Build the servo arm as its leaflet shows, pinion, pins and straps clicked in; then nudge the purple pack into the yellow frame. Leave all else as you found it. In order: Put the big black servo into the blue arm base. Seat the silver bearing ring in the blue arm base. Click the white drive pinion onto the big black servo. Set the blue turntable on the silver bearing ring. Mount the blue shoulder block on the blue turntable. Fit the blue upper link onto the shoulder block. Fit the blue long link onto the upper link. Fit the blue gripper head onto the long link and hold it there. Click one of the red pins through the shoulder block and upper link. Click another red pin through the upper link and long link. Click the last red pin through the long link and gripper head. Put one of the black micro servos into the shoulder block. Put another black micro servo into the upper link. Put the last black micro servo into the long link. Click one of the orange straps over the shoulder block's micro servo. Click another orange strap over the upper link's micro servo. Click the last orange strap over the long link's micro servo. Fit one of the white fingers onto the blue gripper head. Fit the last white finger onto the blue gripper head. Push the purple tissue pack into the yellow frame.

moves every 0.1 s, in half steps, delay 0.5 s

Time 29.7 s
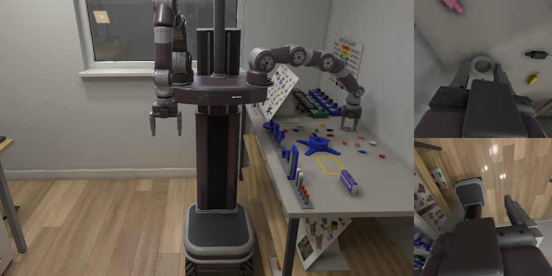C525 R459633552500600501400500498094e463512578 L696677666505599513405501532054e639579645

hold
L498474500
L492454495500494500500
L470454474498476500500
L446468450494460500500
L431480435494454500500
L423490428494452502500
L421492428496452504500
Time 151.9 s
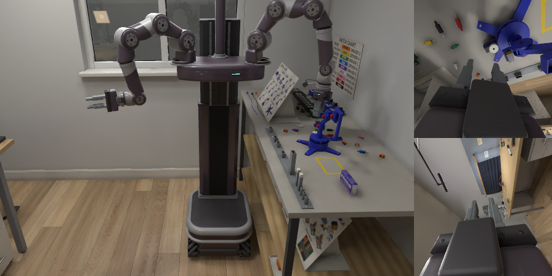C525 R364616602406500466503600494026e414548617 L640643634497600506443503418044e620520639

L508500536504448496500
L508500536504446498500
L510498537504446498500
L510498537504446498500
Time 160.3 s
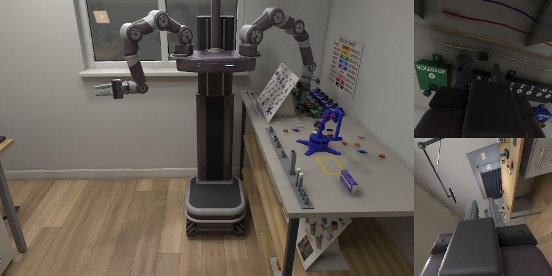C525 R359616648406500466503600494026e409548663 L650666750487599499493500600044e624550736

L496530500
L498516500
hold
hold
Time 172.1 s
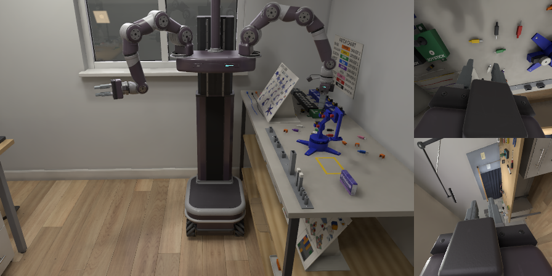C525 R359616648406500466503600494026e409548663 L659649682496600498466497406044e625533693

L479526605504456504500
L479524603504458502500
L479526597502460502500
L486532571502470502500
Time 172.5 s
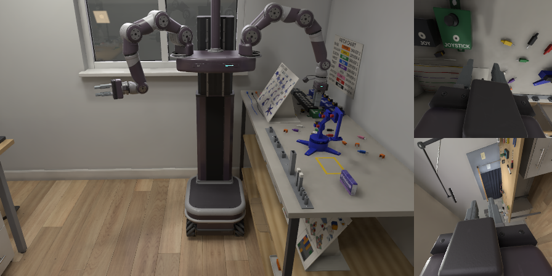C525 R359616648406500466503600494026e409548663 L658655705495600497500497400044e627537709

L492534542502482502500
L497522516502492500500
hold
L500498500502500500500
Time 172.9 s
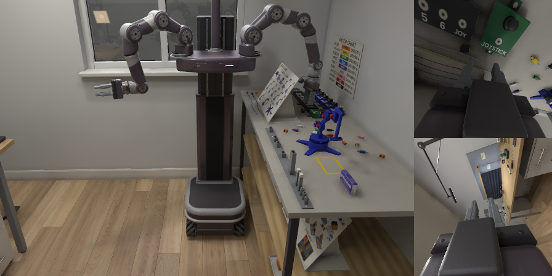C525 R359616648406500466503600494026e409548663 L653661728493600496533499405044e627542725

hold
hold
hold
hold
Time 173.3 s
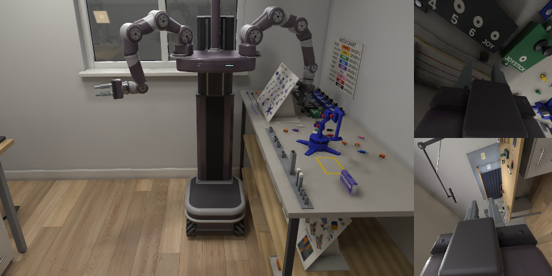C525 R359616648406500466503600494026e409548663 L651666736492600495544499410044e627547729

L500500498
hold
hold
hold
L498508498500508500500
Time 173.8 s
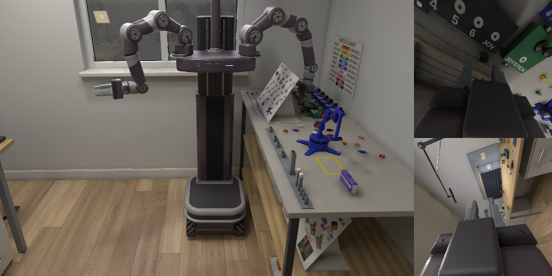C525 R359616648406500466503600494026e409548663 L651666736492600496544500410044e627547729

L498516498498516500500
L496522498498516502500
L496526498500512502500
L498528498500506500500
L496524498
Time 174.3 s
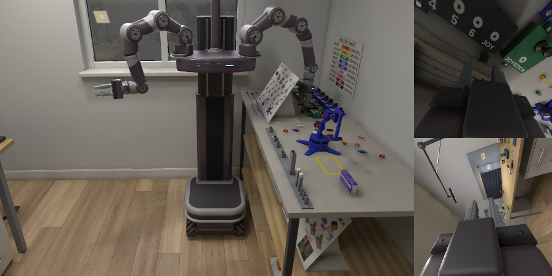C525 R359616648406500466503600494026e409548663 L651667736492600496543500410044e627547728

Re498500500 L496512500e490516497
hold
hold
hold
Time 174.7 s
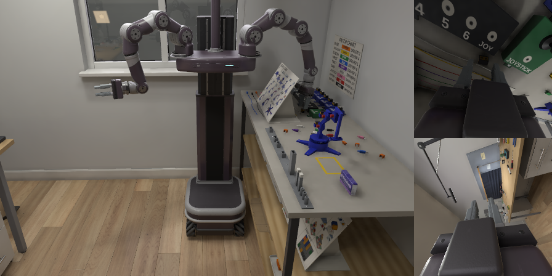C525 R359616648406500466503600494026e409548663 L651671735490599496534500406044e628551728

L500500500500500500460
L500500500500500500460
L500500500500500500467
hold
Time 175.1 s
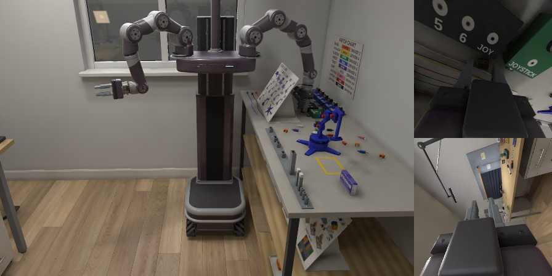C525 R359616648406500466503600494026e408548662 L650675735491599496534500406044e627555728

hold
hold
L500480500
L500460498
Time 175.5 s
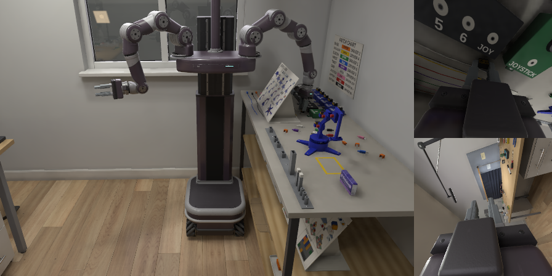C525 R359616648406500466503600494026e408548662 L651675735491599496534500406023e627555728

L500442498500504500500
L504432494500508500500
L525434475500518502500
L548440452500532504500
L547440434500538502500
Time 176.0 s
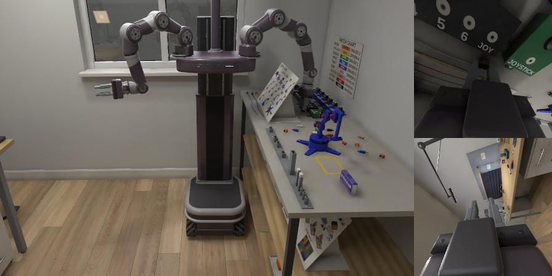C525 R359616648406500466503600494026e408548662 L651670735491600496534500406023e626551728

L530440425498538502500
L502436422498538502500
L476436423498536502500
L456440428498536502500
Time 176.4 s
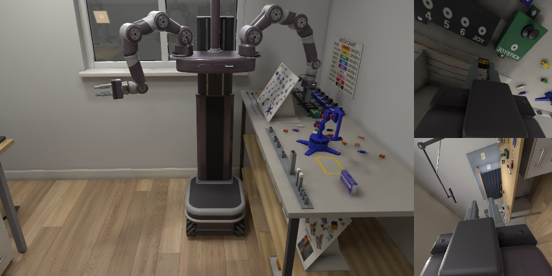C525 R358616648406500466503600494026e408548662 L656656730490599498520500402023e626540722

L443448437498536504500
L444466455500530504500
L453482474500520504500
L473492489498510502500
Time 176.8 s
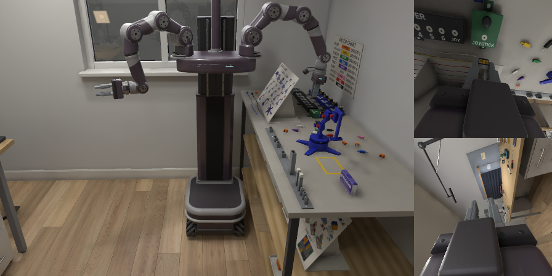C525 R359616648406500466503600494026e409548662 L658643713489599501491500400023e624528710

hold
hold
hold
hold
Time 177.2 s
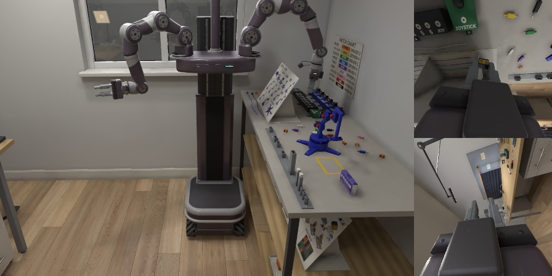C525 R359616648406501466503600494026e409548662 L646635702488599504469500405023e616519703

B507500500
B519500500
B532500500
B544501500
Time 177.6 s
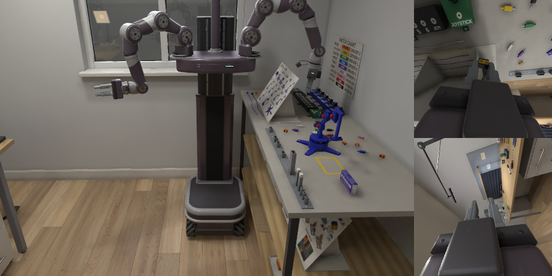C525 R359616648406500466503600494026e408548662 L645634702488599503468499405023e616518703

B553501500
B558501500
B561501500
B560501500
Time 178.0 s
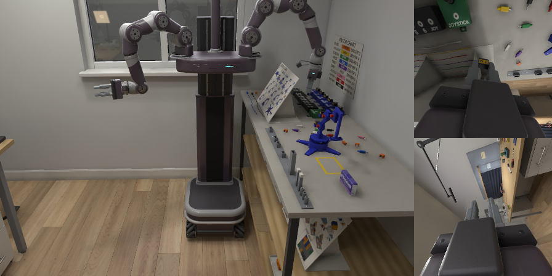C525 R359616642406500466503600493026e409548655 L645634696488599502468498405023e616518695

B555500500
B548500500
B538501500
B526501500
